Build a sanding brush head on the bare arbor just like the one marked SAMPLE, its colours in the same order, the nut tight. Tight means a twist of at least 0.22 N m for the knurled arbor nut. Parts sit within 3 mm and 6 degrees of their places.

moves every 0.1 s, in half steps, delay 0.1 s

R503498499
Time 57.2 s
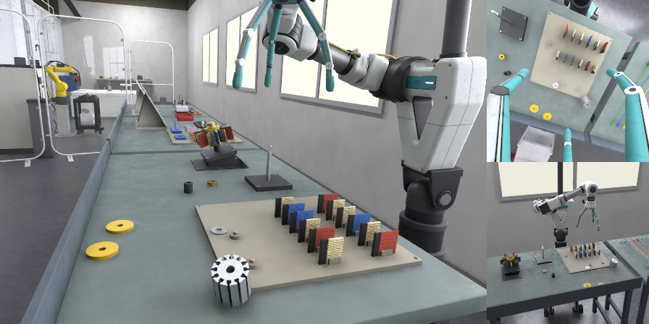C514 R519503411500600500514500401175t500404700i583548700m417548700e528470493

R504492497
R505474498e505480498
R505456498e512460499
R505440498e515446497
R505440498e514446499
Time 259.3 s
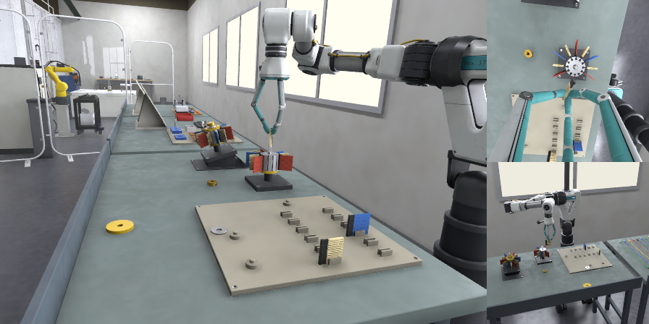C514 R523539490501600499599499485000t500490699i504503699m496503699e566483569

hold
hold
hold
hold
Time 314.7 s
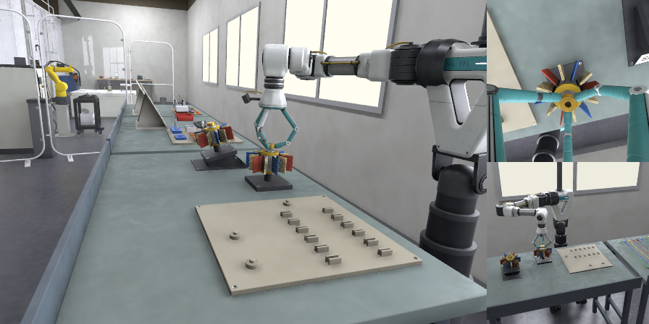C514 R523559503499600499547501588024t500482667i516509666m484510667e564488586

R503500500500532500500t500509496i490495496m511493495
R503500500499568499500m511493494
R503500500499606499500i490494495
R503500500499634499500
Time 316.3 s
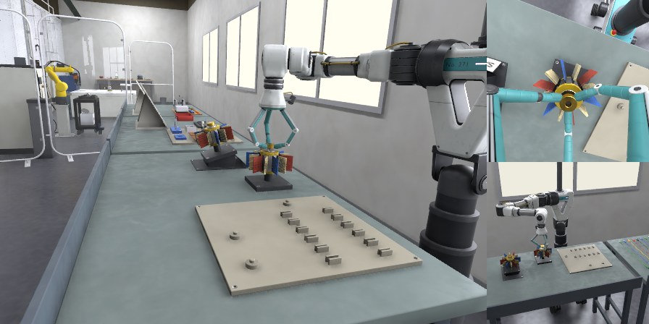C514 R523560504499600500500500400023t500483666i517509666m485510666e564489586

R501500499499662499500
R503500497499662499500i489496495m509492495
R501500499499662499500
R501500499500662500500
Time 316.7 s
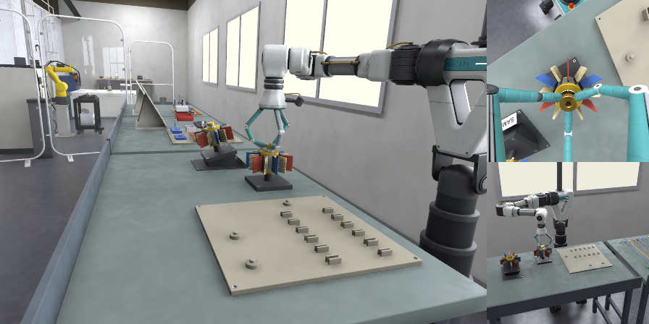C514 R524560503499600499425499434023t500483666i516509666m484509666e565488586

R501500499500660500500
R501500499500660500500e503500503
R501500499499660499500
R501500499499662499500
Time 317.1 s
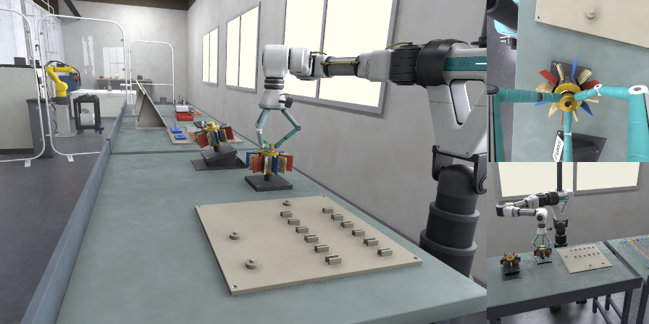C514 R524560503499600500401499512023t500483666i516509666m484509666e564489586

R500500500499662499500
R500500500500660500500
R500500500500648500500e503496503
R500500500500628500500
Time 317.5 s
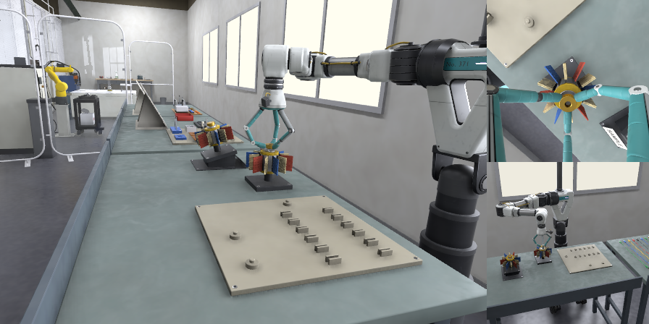C514 R524560503500600500443500582023t500482667i516509666m484509666e564489586

R500500500500588500500
R500500500500550500500
R501500499500522500500
hold
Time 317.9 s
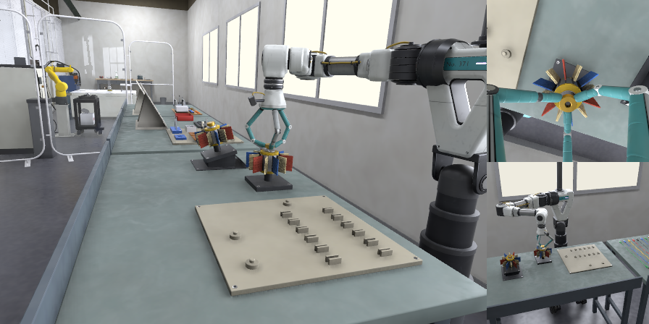C514 R523560503499600500486500599023t500483666i515510666m483509666e564488586

hold
hold
R503500500500496500500t500507497i493496497m508495497
R501500501500486500500t500502499i497498499m503498499
R501500501500462500500t500499500i501500500m500500501
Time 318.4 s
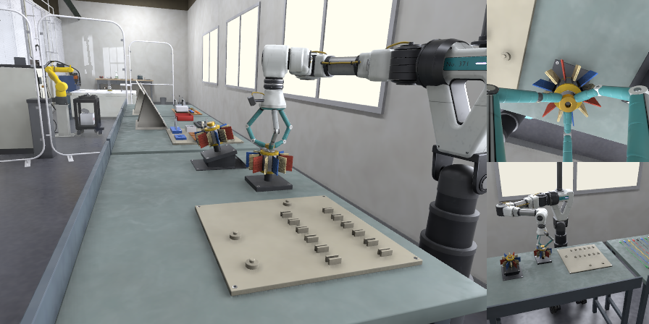C514 R523560503499600500488500599024t500483666i515510666m483509666e564488586

R503500500500434500500t500499500i501501500m499500500
R503500500500398500500t500499500i502501500m499501500
R501498499500370500500t500498500i502501500m499502500
R503496500500352500500t500495500i504502500m497503500
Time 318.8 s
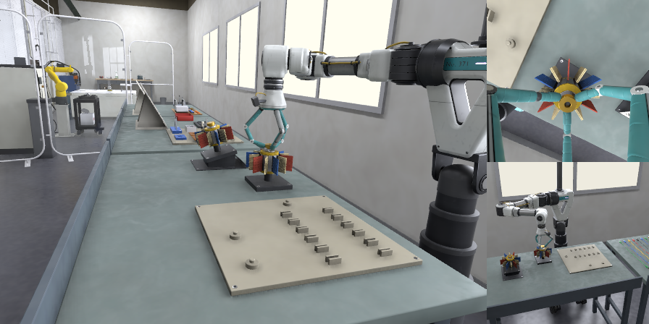C514 R523560503500600499461500592028t500480667i517511666m481509667e564489586

R503496500500344500500t500494500i504501501e503496503
R504496498501340501500t500497500i503501501
R503496497501338501500
R503496497500338500500
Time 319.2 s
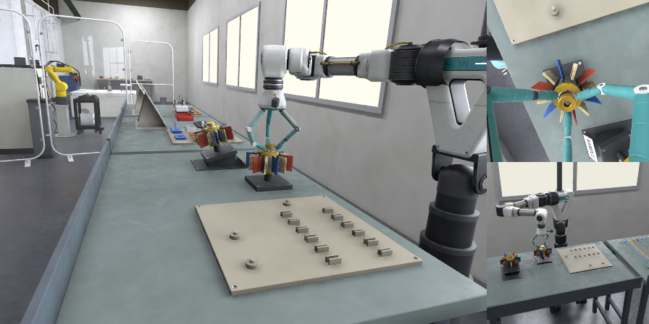C514 R523560503500600499407500537037t500474667i521512667m478512667e564488586

R501496499500338500500
R501496499500340500500
R501496499500338500500e501496501
R504496498501338501500
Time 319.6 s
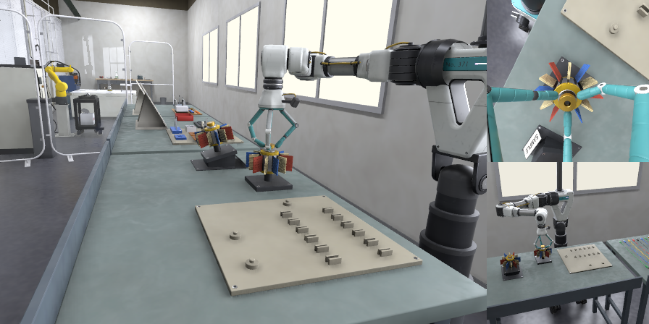C514 R523560503500600499411500455037t500475667i522513667m478512667e564489586

R504496498501338501500
R504496498501338501500
R503498500500340500500
R501498499500338500500
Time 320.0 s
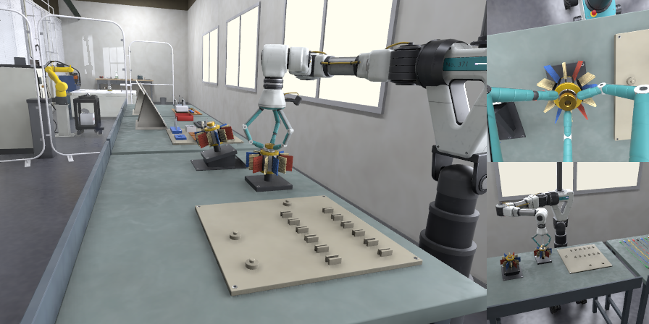C514 R523559503500600500475500403037t500475667i522513667m478512667e564488586

R501496499500338500500e503496503
R501496499501338501500
R504496498501340501500
R504496498500340500500
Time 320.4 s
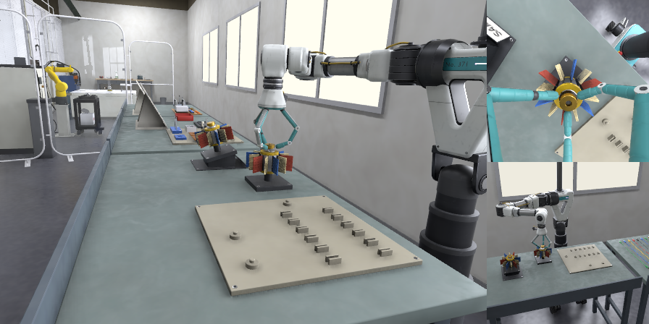C514 R523559503500600500557500417037t500475667i522513667m478512667e564488585

R504496498500338500500
R503496500500338500500
R501496499500338500500e503500503
R501496499500338500500
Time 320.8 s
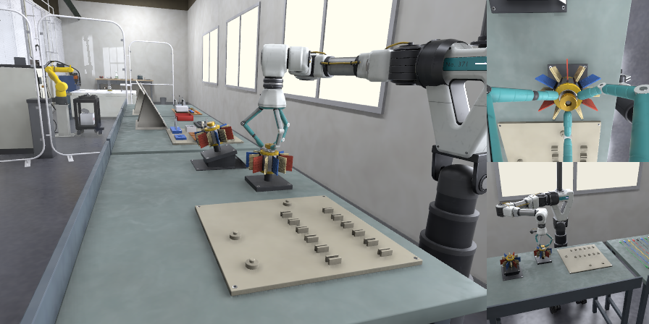C514 R523559503500600500599500488037t500475667i522513667m478512667e564489585

R501496499500340500500
R504496498500352500500
R504498498500372500500
R504498498500412500500
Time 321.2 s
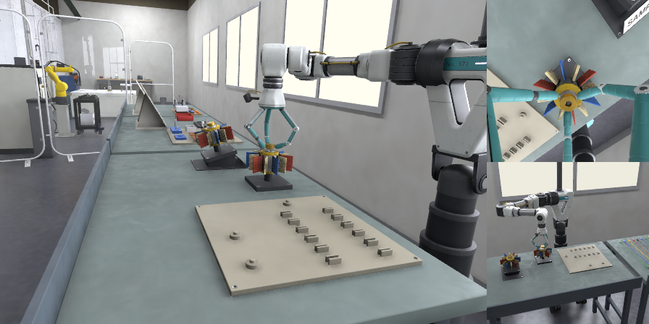C514 R523559503500600500576500566037t500475667i522513667m478512667e564489585

R501498499499450501500e506494506
hold
hold
R503496500500498500500
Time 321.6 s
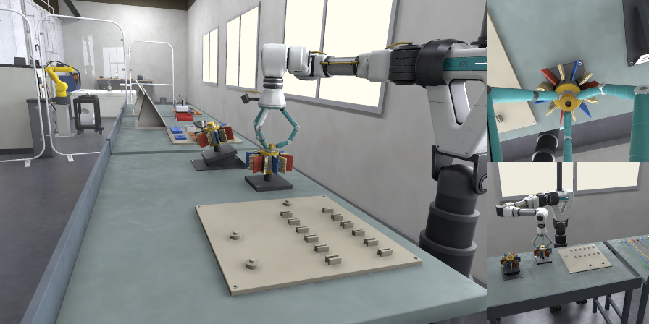C514 R523559503500600500546500589037t500475667i522513667m478512667e564488585

hold
hold
Rt500502500i498499500m502499500
R503500497t500504500i496498500m504498500
Rt500504500m504498500
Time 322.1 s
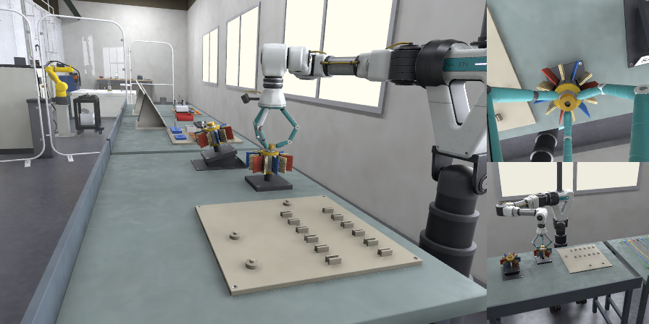C514 R523559503500600500545500589036t500475667i521512667m479512667e564488585

Rt500504500i496498500m504498500
Rt500504500i496498500m500500501
R503498500500506500500t500504500i496497500m499500500
R503498500500532500500t500499500i500499500m501499500
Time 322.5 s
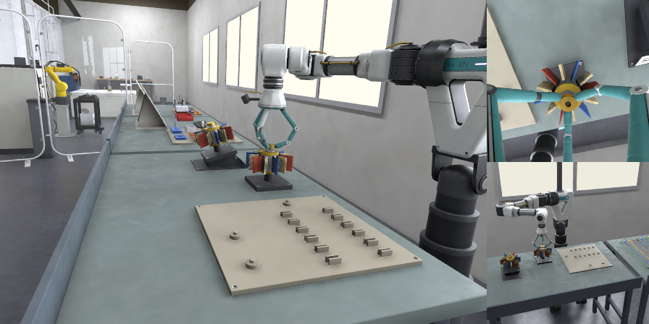C514 R523559503500600500545500589027t500481667i517510667m482510668e564488585

R503498500500568500500t500503498i496497498m506496497
R504498498501606501500t500506496i492496495m510494495
R503498497501634501500
R503496497500650500500i492497496m508495496
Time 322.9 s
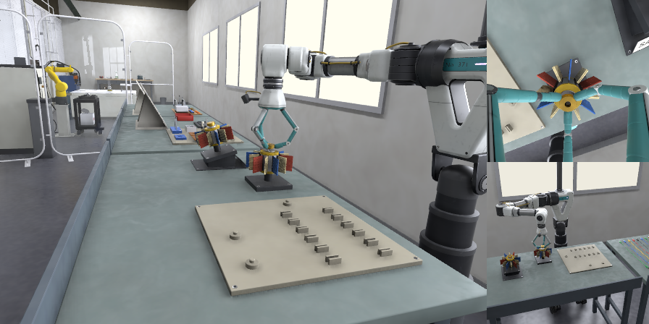C514 R523559503500600500567500574025t500481667i516508667m483510667e564488585

R501496499500656500500t500506497
R501496499500660500500t500507497i490496495m509494495e503496503
R501496499500660500500t500508496i489495494m510493494
R503496497500662500500m511493494
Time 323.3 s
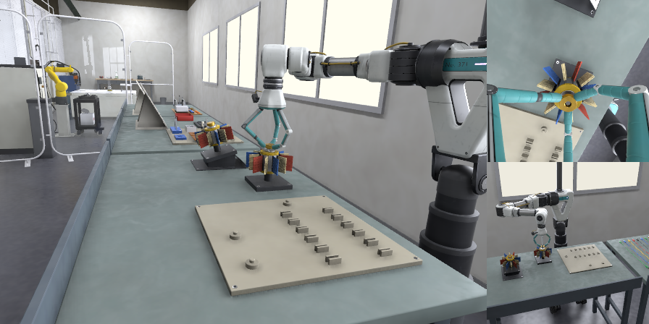C514 R523560503500600500600500504024t500482666i516509667m483510667e564489585

R503496497500662500500i488495494
R503496497501662499500
R503496497501662499500
R500496497501662499500e500494500
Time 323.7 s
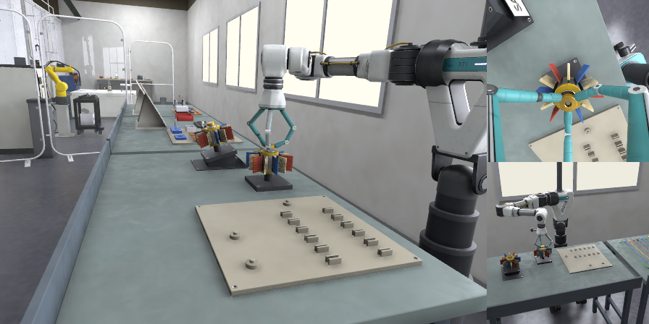C514 R523560504500600499569500428024t500482666i516509667m484510667e564489586

R500496497500662500500
R500496497500662500500
R500496497500662500500
R500496497500662500500
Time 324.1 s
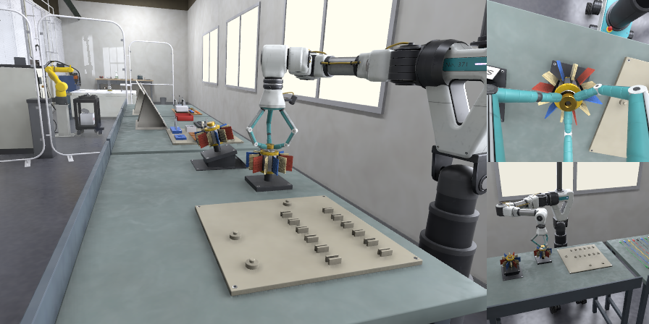C514 R524560503500600499491499400024t500482666i516509667m484510667e564488586

R500496497501662499500
R501496499501662499500
R501496499501662499500e501494501
R501496499500662500500
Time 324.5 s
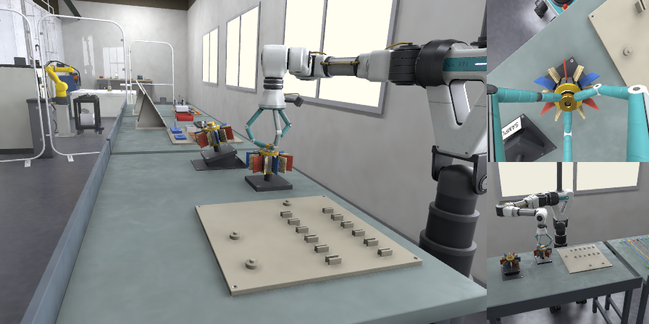C514 R524560503500600499419500441024t500482666i516508667m484509667e564489586

R500496500501662501500
R500496500500662500500
R500496500500662500500
R501496499500662500500
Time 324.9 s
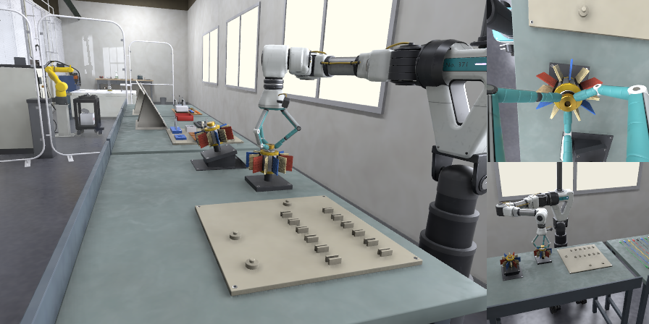C514 R523560503500600500402500522024t500482666i516509667m484509667e564488586

R501496499500660500500
R501496499500648500500
R501496499500628500500e503496503
R503496500500590500500
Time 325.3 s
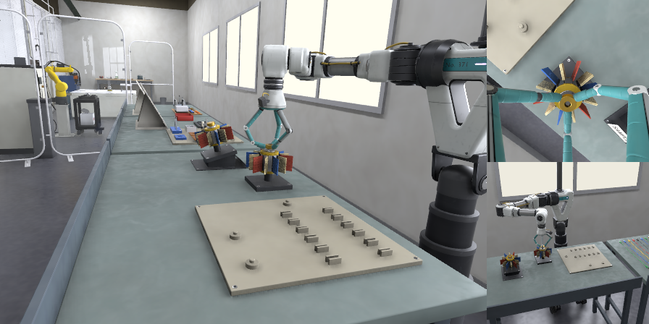C514 R523560503500600500451500587024t500482666i516509667m483509667e564489586

hold
R503496500t500505498i492498496m507495497
hold
hold
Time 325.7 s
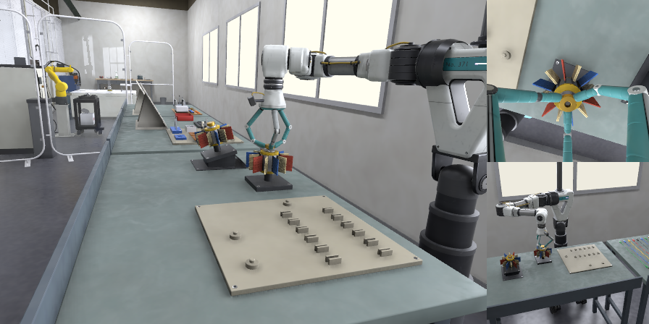C514 R523560503500600500487500599024t500482666i515509667m483509667e564488586

Rm508496496
Rt500504498i494498497m506497497
R503496500500496500500t500501499i498499499m502499499
R503496500500488500500t500499500i501500500m499500500
R503496500500464500500t500499500i501501500
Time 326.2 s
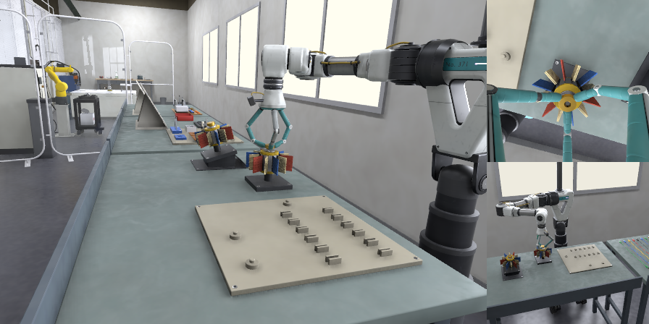C514 R523560503500600500488500599025t500481666i515509667m482509667e564488586

R504496498500434500500t500498500i502501500m499501500
R504498498500400500500t500498500i502501500m498502500
R503498497500372500500t500496500i505503500m496503500
R501498499500352500500i504502500m497502500
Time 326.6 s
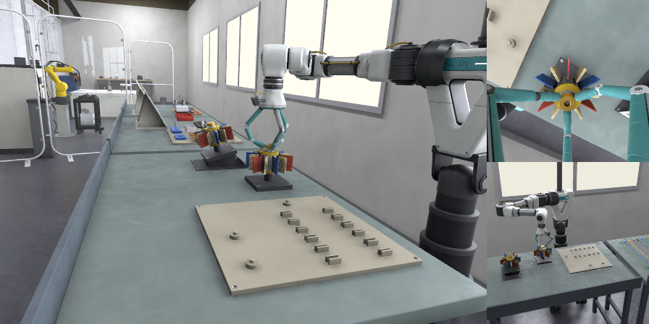C514 R523559503500600500461500592030t500478667i518510667m480510668e564488586

R501496499500344500500
R501496499500340500500t500499501m500501500e503498503
R504498498500340500500
R504498498500338500500
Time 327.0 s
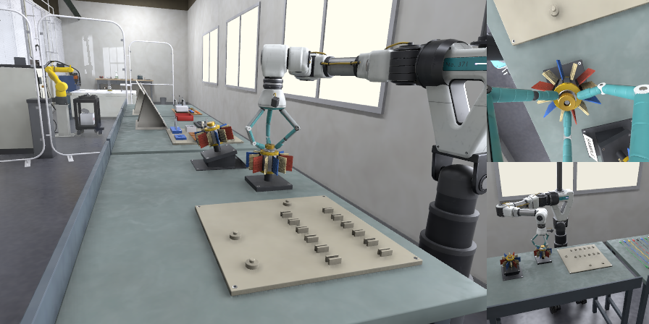C514 R523559503500600500407500538037t500475667i522512667m478512668e564489585

R503498500500338500500
R503496500500338500500e503496503
R501498499500338500500
R501496499500338500500
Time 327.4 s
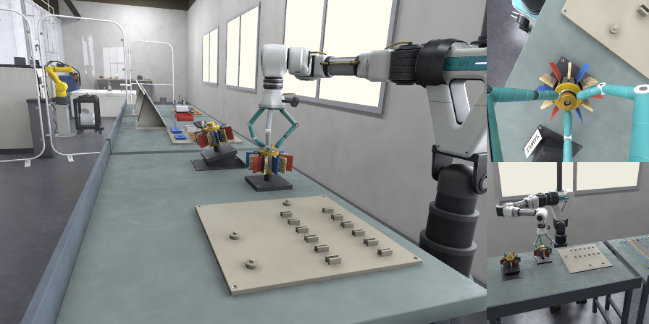C514 R523560503500600500411500455038t500475668i522512667m478513668e564489585

R501496499500338500500
R504496498500338500500
R504498498500340500500
R503496497500340500500e501496501
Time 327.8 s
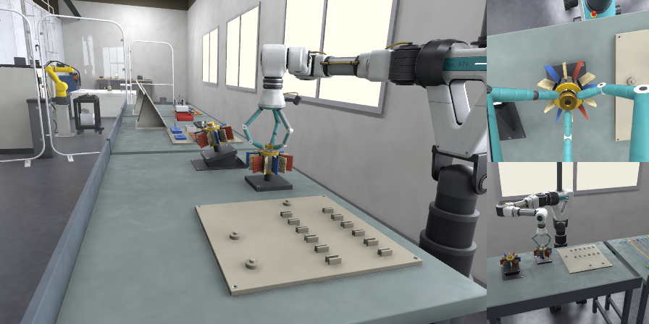C514 R523559503500600500475500403038t500475668i522512667m478513668e564489585

R501498499500338500500
R501496499500338500500
R501496499500338500500
R503496500500338500500
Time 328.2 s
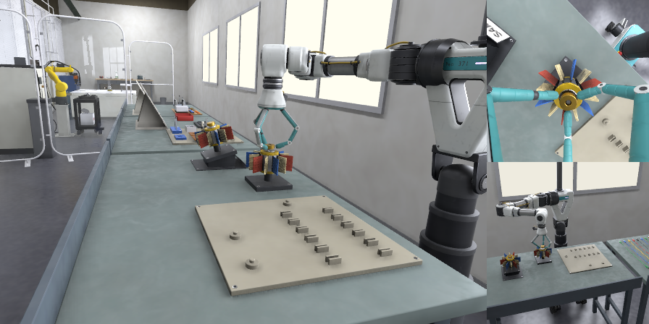C514 R523559503501600500556500417038t500475668i522512667m478513668e564488585

R504498498499338501500
R504498498500338500500e506498508
R504498498500340500500
R501496499500340500500
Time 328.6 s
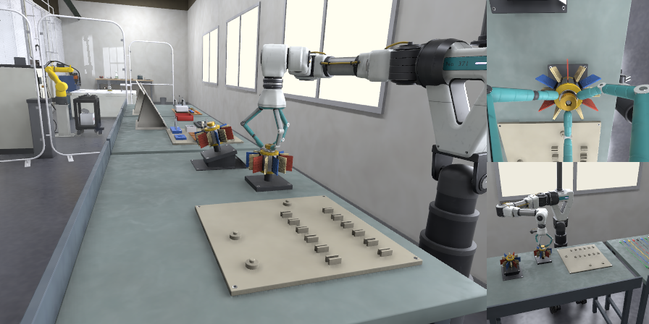C514 R523559503500600500599500488038t500475668i522512667m478513668e564489585

R501496499500342500500
R503496500500352500500
R503498500500372500500
R504498498500410500500
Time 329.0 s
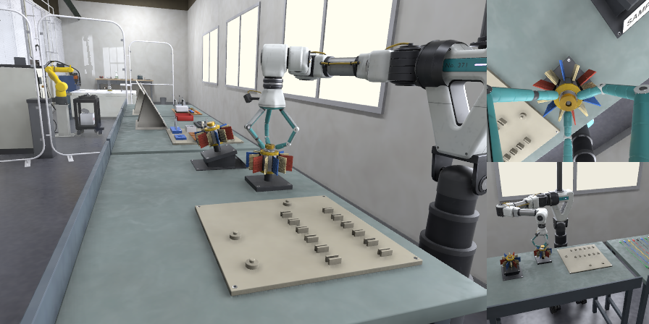C514 R523559503500600500576500565038t500475668i522512667m478513668e564489585

hold
hold
hold
hold
